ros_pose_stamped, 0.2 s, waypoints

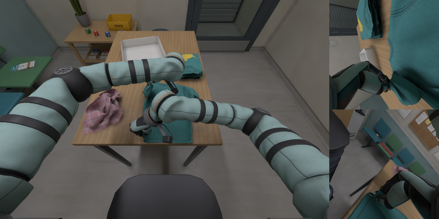R 333 88 862, 1 0 -100, 0 100 0, 0, tips 13 26 104, 18 37 104, 3 36 104. L 576 70 897, 0 72 -70, -94 24 24, 0, tips 13 -33 105, 18 -44 106, 4 -31 101. Base. Head 0 48. Camera 157 0 1318, 54 0 -84, 0 -100 0
right_pose: {position: {x: 0.3329, y: 0.0884, z: 0.8618}, orientation: {x: 0.001, y: 1.000, z: 0.002, w: 0.003}}
right_gripper: {position: 0.0000}
right_thumb: {thumb_x: 0.0129, thumb_y: 0.0260, thumb_z: 0.1038}
right_index: {index_x: 0.0175, index_y: 0.0370, index_z: 0.1036}
right_middle: {middle_x: 0.0034, middle_y: 0.0362, middle_z: 0.1043}
left_pose: {position: {x: 0.5756, y: 0.0699, z: 0.8967}, orientation: {x: -0.530, y: 0.753, z: 0.319, w: 0.224}}
left_gripper: {position: 0.0000}
left_thumb: {thumb_x: 0.0129, thumb_y: -0.0328, thumb_z: 0.1047}
left_index: {index_x: 0.0183, index_y: -0.0439, index_z: 0.1060}
left_middle: {middle_x: 0.0043, middle_y: -0.0313, middle_z: 0.1008}
base: {forward: 0.0000, left: 0.0000, turn_left: 0.000}
head: {pan: 0.001, tilt: 0.836}

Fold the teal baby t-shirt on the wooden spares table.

right_pose: {position: {x: 0.3329, y: 0.0822, z: 0.8584}, orientation: {x: 0.001, y: 1.000, z: 0.001, w: 0.003}}
right_thumb: {thumb_x: 0.0174, thumb_y: 0.0585, thumb_z: 0.0875}
right_index: {index_x: 0.0144, index_y: 0.0170, index_z: 0.0909}
right_middle: {middle_x: 0.0048, middle_y: 0.0271, middle_z: 0.0979}
left_pose: {position: {x: 0.5741, y: 0.0551, z: 0.8904}, orientation: {x: -0.514, y: 0.751, z: 0.341, w: 0.234}}
left_thumb: {thumb_x: 0.0179, thumb_y: -0.0684, thumb_z: 0.0834}
left_index: {index_x: 0.0147, index_y: -0.0164, index_z: 0.0909}
left_middle: {middle_x: 0.0048, middle_y: -0.0270, middle_z: 0.0978}
